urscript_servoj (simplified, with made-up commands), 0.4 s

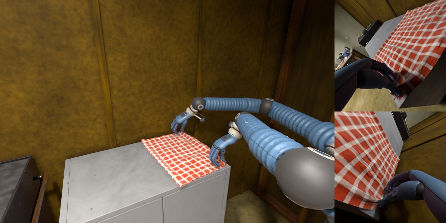R joints -30 93 44 98 78 -56 -9, 688 -753 925, 9 -33 -94, 96 28 0, 30, tips 15 19 145, 23 64 142, 6 64 142, -11 61 137. L joints 117 -17 -95 90 75 -97 118, 518 -411 922, -1 0 -100, -98 -20 1, 28, tips 15 -20 144, 23 -64 142, 6 -64 142, -11 -64 138. Torso joints 231. Camera 796 334 1455, -2 -94 -33, -100 2 -1
right: servoj([-0.5154, 1.6269, 0.7727, 1.7096, 1.3679, -0.9838, -0.1514])
right: rq_move(190)
right: set_thumb([0.015, 0.019, 0.145])
right: set_index([0.023, 0.064, 0.142])
right: set_middle([0.006, 0.064, 0.142])
right: set_ring([-0.011, 0.061, 0.137])
left: servoj([2.0443, -0.3007, -1.6557, 1.5689, 1.3155, -1.6880, 2.0526])
left: rq_move(192)
left: set_thumb([0.015, -0.020, 0.144])
left: set_index([0.023, -0.064, 0.142])
left: set_middle([0.006, -0.064, 0.142])
left: set_ring([-0.011, -0.064, 0.138])
set_torso([0.231])

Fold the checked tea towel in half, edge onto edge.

right: servoj([-0.5112, 1.6271, 0.7747, 1.7093, 1.3700, -0.9896, -0.1533])
right: rq_move(187)
right: set_thumb([0.015, 0.018, 0.144])
right: set_index([0.023, 0.065, 0.142])
right: set_middle([0.006, 0.065, 0.142])
right: set_ring([-0.011, 0.065, 0.137])
left: servoj([2.0469, -0.3005, -1.6520, 1.5672, 1.3175, -1.6904, 2.0499])
left: rq_move(189)
left: set_thumb([0.015, -0.019, 0.144])
left: set_ring([-0.011, -0.065, 0.138])
